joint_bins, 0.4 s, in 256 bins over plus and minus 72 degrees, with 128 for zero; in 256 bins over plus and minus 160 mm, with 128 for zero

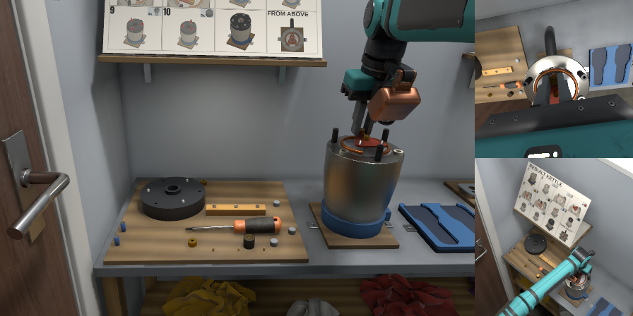R joints -11 -18 112 2 76 169, 503 94 225, 16 6 -98, 37 -93 0, 16. Base. Camera -226 185 451, 89 22 -41, 25 -97 3

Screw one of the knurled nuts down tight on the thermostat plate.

128 128 128 128 128 128 71 128 128 128
